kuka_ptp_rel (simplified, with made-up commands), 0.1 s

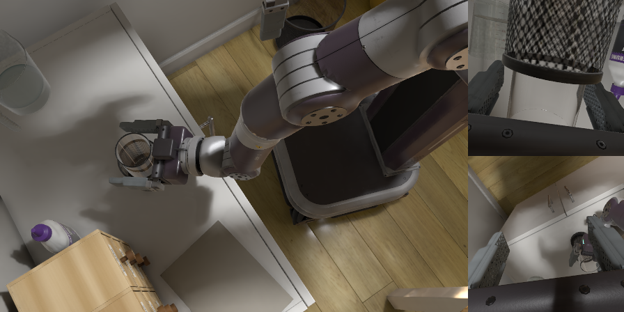R joints -32 10 33 104 0 33 32, 350 -10 357, 0 0 -100, 0 100 0, 94. L joints -5 87 35 48 -16 -66 3, 620 83 121, 91 -34 -25, 35 94 0, 94. Torso joints 919. Camera 483 368 911, -7 -28 -96, -97 25 0

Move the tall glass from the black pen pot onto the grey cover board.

L: PTP_REL {A1 0.11, A2 0.31, A3 -0.25, A4 -0.30, A5 -0.19, A6 0.22, A7 0.15}
L: GRIP(57.0)
